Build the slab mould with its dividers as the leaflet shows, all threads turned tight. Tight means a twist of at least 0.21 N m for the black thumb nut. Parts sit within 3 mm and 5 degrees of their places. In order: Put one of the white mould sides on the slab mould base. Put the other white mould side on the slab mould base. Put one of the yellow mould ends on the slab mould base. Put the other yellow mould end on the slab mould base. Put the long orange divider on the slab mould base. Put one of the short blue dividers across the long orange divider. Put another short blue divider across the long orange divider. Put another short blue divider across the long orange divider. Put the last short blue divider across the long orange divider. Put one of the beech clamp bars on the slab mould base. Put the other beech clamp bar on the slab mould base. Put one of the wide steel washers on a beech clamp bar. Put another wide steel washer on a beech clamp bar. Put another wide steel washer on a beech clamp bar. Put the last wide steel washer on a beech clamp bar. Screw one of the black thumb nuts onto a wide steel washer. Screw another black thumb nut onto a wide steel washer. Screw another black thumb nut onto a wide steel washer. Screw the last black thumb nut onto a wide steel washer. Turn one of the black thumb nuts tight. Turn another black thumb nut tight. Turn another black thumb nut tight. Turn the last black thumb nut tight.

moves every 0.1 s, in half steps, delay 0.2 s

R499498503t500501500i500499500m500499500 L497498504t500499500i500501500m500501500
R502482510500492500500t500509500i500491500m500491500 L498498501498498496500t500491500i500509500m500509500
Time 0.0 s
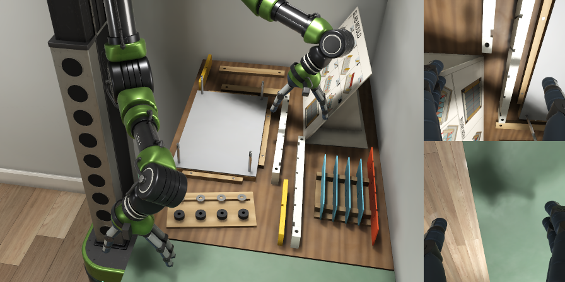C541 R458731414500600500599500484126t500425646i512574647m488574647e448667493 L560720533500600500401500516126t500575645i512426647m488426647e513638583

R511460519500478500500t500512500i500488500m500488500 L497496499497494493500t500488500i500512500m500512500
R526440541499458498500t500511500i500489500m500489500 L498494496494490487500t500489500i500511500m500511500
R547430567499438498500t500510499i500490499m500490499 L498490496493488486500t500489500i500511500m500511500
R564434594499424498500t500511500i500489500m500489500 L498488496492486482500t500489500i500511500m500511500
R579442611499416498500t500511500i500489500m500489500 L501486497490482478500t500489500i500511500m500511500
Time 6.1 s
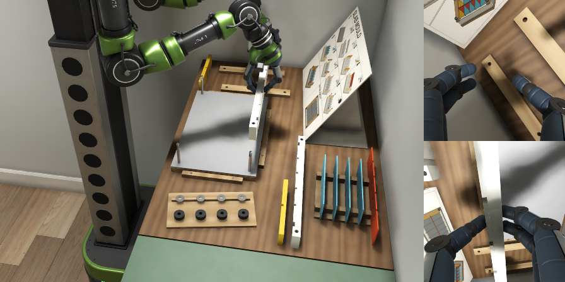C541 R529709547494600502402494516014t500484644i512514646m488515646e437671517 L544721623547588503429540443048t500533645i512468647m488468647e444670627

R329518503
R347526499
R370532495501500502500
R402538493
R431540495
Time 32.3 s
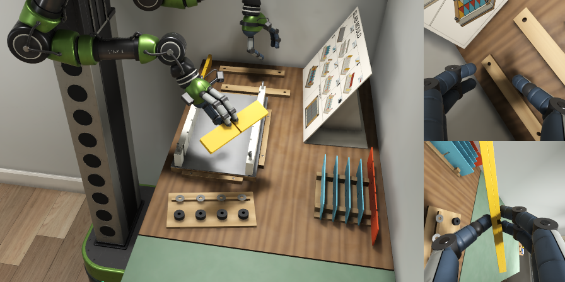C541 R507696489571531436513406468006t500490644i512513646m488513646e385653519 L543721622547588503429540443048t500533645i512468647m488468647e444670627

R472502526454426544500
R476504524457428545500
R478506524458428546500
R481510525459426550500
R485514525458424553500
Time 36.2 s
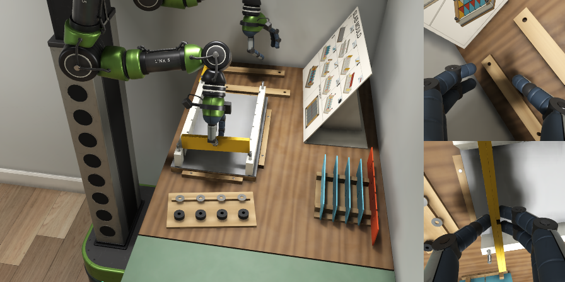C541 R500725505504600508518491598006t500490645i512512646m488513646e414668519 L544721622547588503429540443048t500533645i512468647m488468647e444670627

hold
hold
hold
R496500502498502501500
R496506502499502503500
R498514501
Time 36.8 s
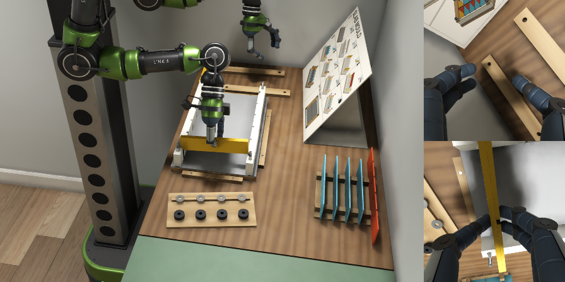C541 R499725505504600508518491598006t500490645i512512646m488513646e413667519 L544721622547588503429540443048t500533645i512468647m488468647e444670627

R502526499501500506500
R504534498502500510500
R504538498502500510500
R502536499
R500534500
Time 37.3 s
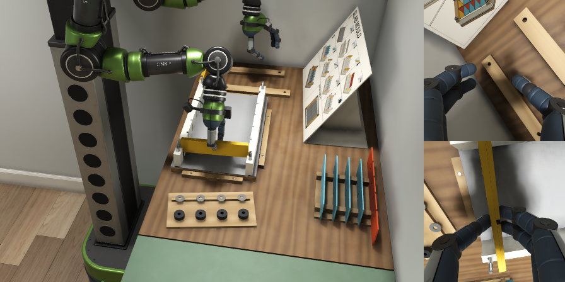C541 R499730505501600508519492598006t500490645i512512646m488513646e417668519 L544721622547588503429540443048t500533645i512468647m488468647e444670627

R497532499i500475487
R497522499
hold
hold
hold
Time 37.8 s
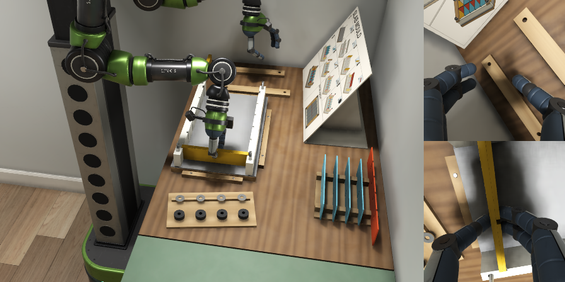C541 R499736505499600509520492598006t500490645i512512646m488513646e418669519 L544721622547588503429540443048t500533645i512468647m488468647e444670627

R498502501t500517492i500480490m500485493 L501478488501516493500t500496500i500504500m500504500
Rt500506498i500493497m500495498 L502458477503532483500t500497500i500503500m500503500
Rt500499500i500501500m500501500 L502442462504552471500t500488497i500510498m500510498
R498498501t500498500i500502500m500502500 L499440452505568464500t500498500i500502500m500502500
R497484499t500497500i500503500m500503500 L493444443509580458500t500490498i500508499m500508499
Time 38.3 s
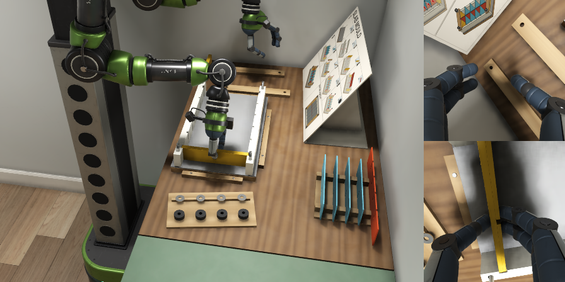C541 R500736505499600508520492598007t500489645i512512646m488513646e418669519 L544717620552586499426544450043t500530645i512471647m488471647e443670627

R499466498t500496500i500504500m500504500 L486450438510588456500t500504502i500497501m500497501
R502444495499502498500t500493500i500505500m500506500 L474458435513592456500
R506428489500504496500m500504500 L465466435515594457500i500496501m500496501
R511420473499512487500i500502500m500501500 L453476438518596458500
R518420458499520478500 L446482441521596459500
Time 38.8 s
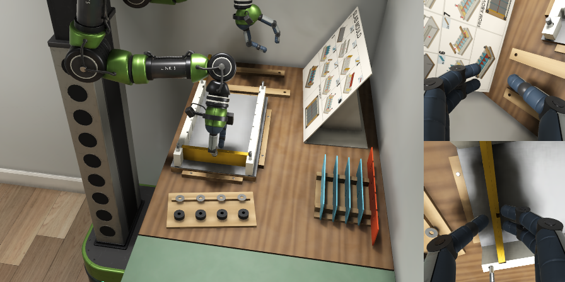C541 R500731505499600508520492598018t500483645i512518646m488519646e418669519 L542707608565570470426568497037t500528645i512473646m488473646e435669629

R522426452498522477500 L436490448522596461500
R522438457497518479500 L430496453525596464500
R515458471499512487500 L423502463526594466500
Rm500500501 L419508469529594467500
L416514477529594469500
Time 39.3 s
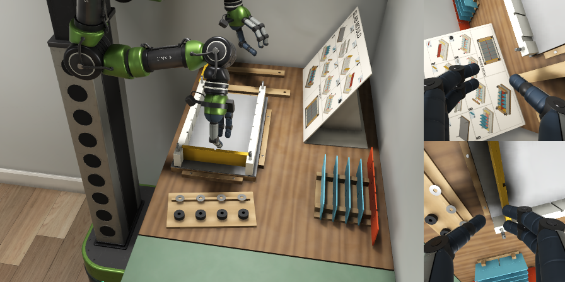C541 R504715496514599507531489595022t500480645i512519647m488519646e418669522 L529704595550560437467580551040t500529646i512472647m488472647e422664632

L414520487532594470500
L412526497532594470500
L415530507535594470500
L417534517537594471500
L421536524540592472500
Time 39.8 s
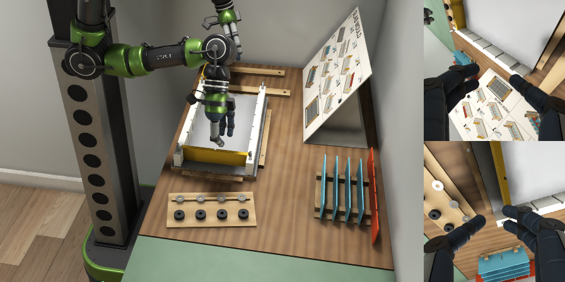C541 R505714496514599507532489594022t500480645i512519647m488519647e418669522 L512708593518568429525567570040t500529646i512472647m488472647e413660637

L424540536540592472500
L429542542541592474500
L438544551543590473500
L445546557545590474500
L455548563547588473500
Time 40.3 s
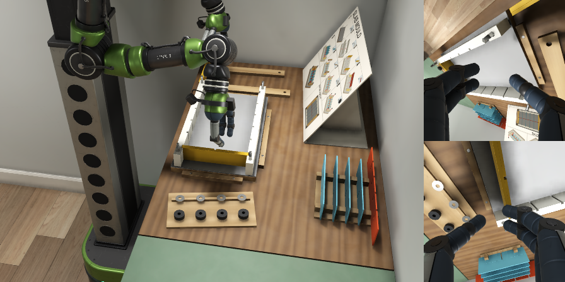C541 R505714496514599507532489594022t500480645i512519647m488519647e418669522 L496716600492585447576540552040t500529646i512472647m488472647e405654642

L462548564547588473500
L471550566545584474500
L480552562544578477500
L488554554539564480500
L494552543532552483500
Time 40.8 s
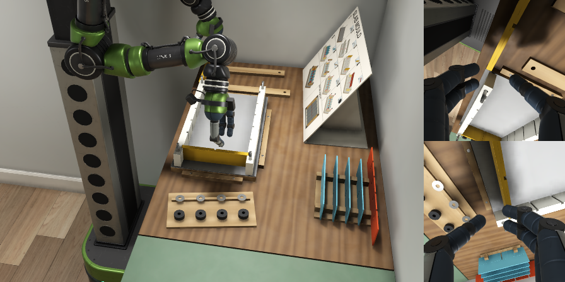C541 R505714496514599507532489594022t500480645i512519647m488519647e418669522 L489726612487597481598516511040t500529646i512472647m488472647e400649647

L496538529519534489500
L500520515
L501506506504506498500
hold
hold
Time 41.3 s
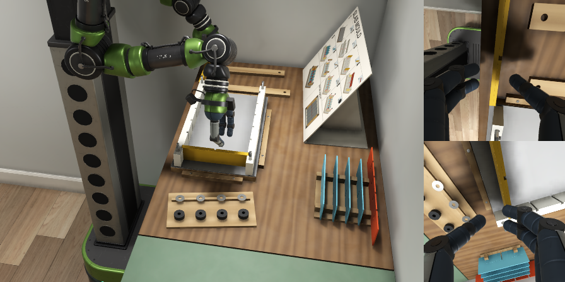C541 R505714496514599507532489594022t500480645i512519647m488519647e418669522 L488734619493600501598507484040t500529646i512472647m488472647e399647649

hold
L500512496t500495500i500505500m500505500
L501524493
L503536492t500495500i500505500m500505500
L502538495t500494500i500505500m500505500
L501536497t500495500i500505500m500505500
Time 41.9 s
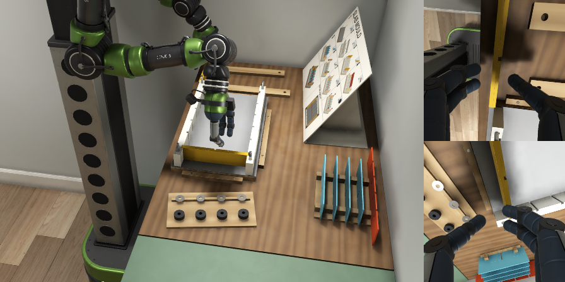C541 R504714496514599507532489594022t500480645i512519647m488519647e418669522 L488736619493600501598507484032t500525646i512476647m488476647e401649651

L499530498t500494500i500505500m500505500
L500520500499500498500t500494500i500505500m500505500
Lt500495500i500505500m500505500
Lt500494500i500506500m500505500
Lt500494500i500506500m500506500
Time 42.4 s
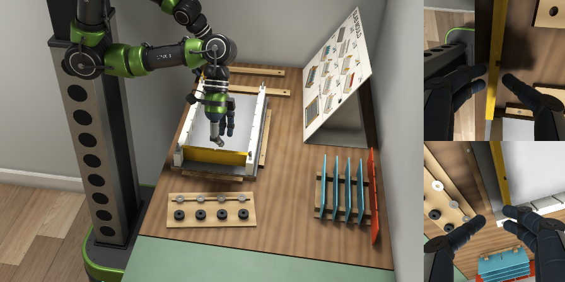C541 R505714496514599507532489594022t500480645i512519647m488519647e418669522 L489742618493600501598507484019t500518646i512482647m488482647e403650651

Lt500494500i500506500m500506500
Lt500499500i500501500m500506500
Lt500490495i500508496m500508496
L500498500t500480489i500516492m500515492
L502482499t500472483i500521489m500520489
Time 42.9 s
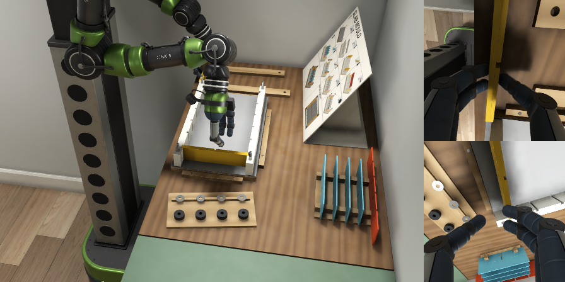C541 R505714496514599507532489594022t500480645i512519647m488519647e418669522 L489742618493600501598507484009t500513646i512487648m488487648e402650651

L502462499503500501500t500474485i500521490
L504434500
L506410499504500503500t500476486
L508384494500496504500
L508370483493490508500
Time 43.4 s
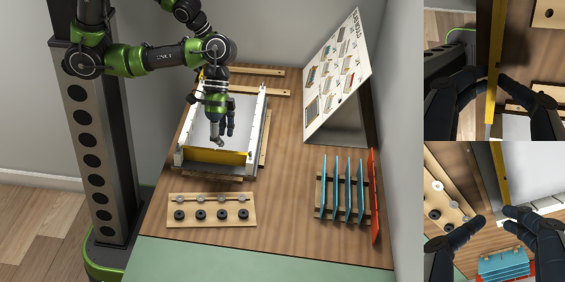C541 R505714496514599507532489594022t500480645i512519647m488519647e418669522 L489738618493600501598507484006t500510644i512488646m488488646e402649652

L507384459476470511500
L506408433460448514500
L509432414449432519500
L511446406444424522500
L519450407442422523500
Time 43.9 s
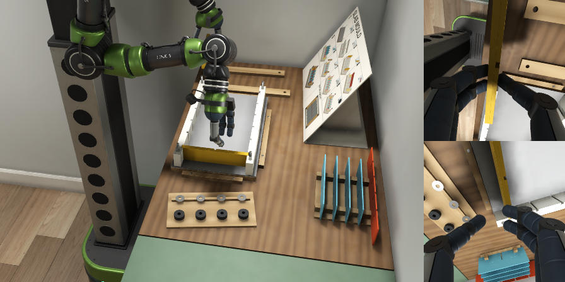C541 R505714496514599507532489594022t500480645i512519647m488519647e418669522 L490714611488598487599512500006t500510644i512488646m488488646e401649652

L526452410440420524500
L533452414441418525500
L540452420442416527500
L545450426445416528500
L551450434446416530500
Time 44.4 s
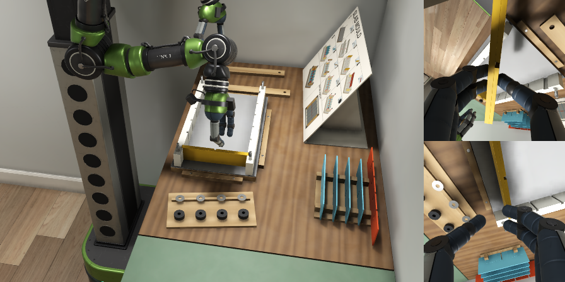C541 R505714496514599507532489594022t500480645i512519647m488519647e418669522 L494705594491585447586533539006t500510644i512488646m488488646e405652651

L557452442446416532500
L559456452447416534500
L563458460448416535500
L563462469451414536500
L564468477452414540500
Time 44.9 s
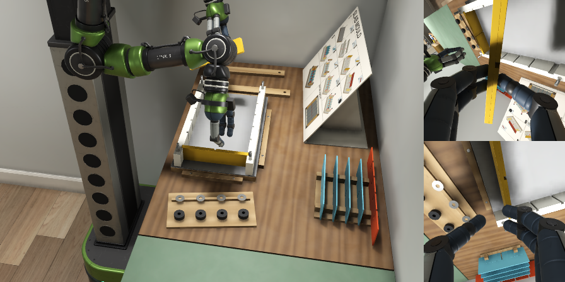C541 R505714496514599507532489594022t500480645i512519647m488519647e418669522 L505695580516559421545566559005t500510644i512488646m488488646e410656651

L564474486453414542500
L562480495454414544500
L558488502455414545500
L553496509458414546500
L546504514458414548500t500477487m500521490
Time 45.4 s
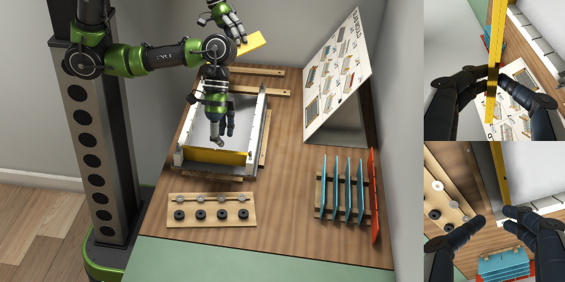C541 R505714496514599507532489594022t500480645i512519647m488519647e418669522 L518688575550542424491590544005t500510644i512488646m488488646e416659649

L537514518462414551500
L527520520463414553500
L517530523465414554500
L508536523467414557500
L497542521470414558500
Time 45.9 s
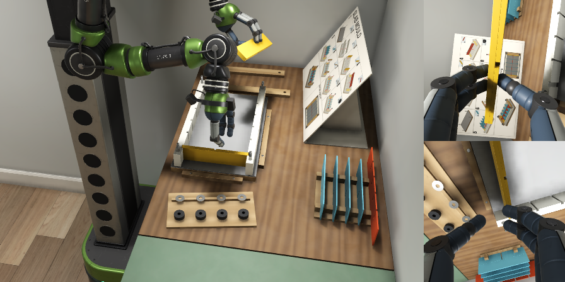C541 R505714496514599507532489594022t500480645i512519647m488519647e418669522 L528689578574545450448585499006t500510644i512488646m488488646e422662648

L487546519471416560500
L475548518474418563500
L465552514477418564500
L454552510480420565500
L444554504480420567500
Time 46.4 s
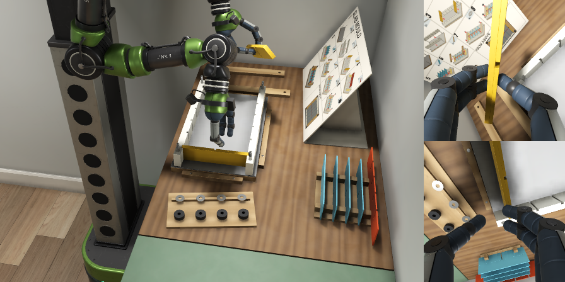C541 R505714496514599507532489594022t500480645i512519647m488519647e418669522 L528698583571568483435555447006t500510644i512488646m488488646e427664646

L436556499484422569500
L431556495487424570500
L430560491492430568500
L433562489494438562500
L447566491496454548500
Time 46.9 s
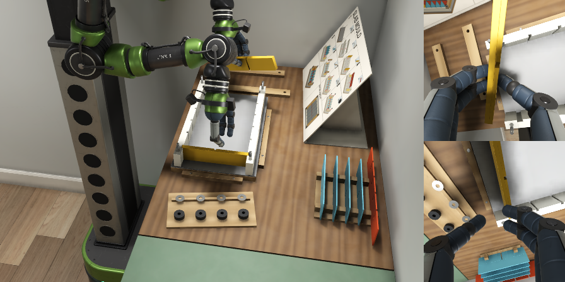C541 R505714496514599507532489594022t500480645i512519647m488519647e418669522 L515711584531595504461517409006t500510644i512488646m488488646e433667644

L463564495498468534500
L478548499
L489526501500492509500
hold
hold
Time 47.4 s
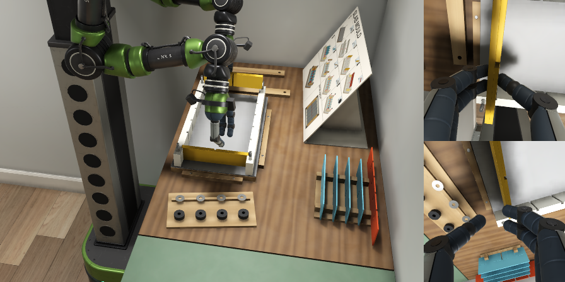C541 R505714496514599507532489594022t500480645i512519647m488519647e418669522 L506723583503600507483507402006t500510644i512488646m488488646e435667642

Lt500477488i500522490
hold
L497496499503500501500
L496492497506502504500
L496492495507502506500
L496498497
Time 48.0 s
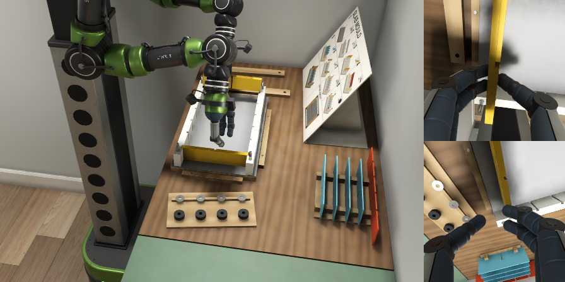C541 R505714496514599507532489594022t500480645i512519647m488519647e418669522 L506724583501600507484507401006t500511644i512488646m488488646e435667642

L497506499
L497512499
L500514500
L502512499
L504508500
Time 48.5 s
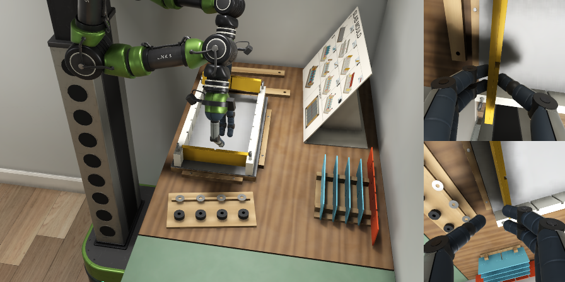C541 R505714496514599507532489594022t500480645i512519647m488519647e418669522 L505724582499599510483510402006t500511644i512488646m488488646e437668641

hold
hold
hold
hold
L500502500502502499500
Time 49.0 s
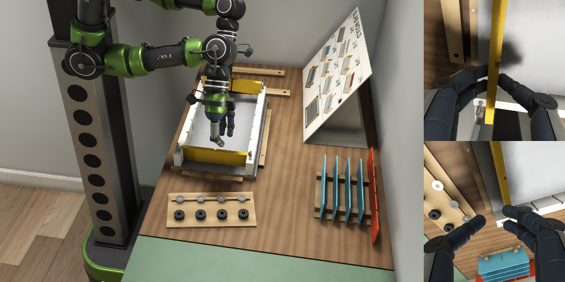C541 R505714496514599507532489594022t500480645i512519647m488519647e418669522 L506726582498599510483510402006t500511644i512488646m488488646e437668641

L500508500501502497500
L498516501
L496526502498500492500
L495534503498500490500
L495538503498500490500i500522488m500521489
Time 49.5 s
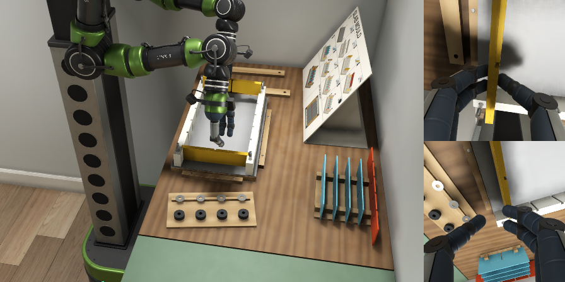C541 R505714496514599507532489594022t500480645i512519647m488519647e418669522 L506727582499599511483511402006t500511644i512488646m488488646e437668641

L496540502
L496538502
L498532501
L498522501
hold
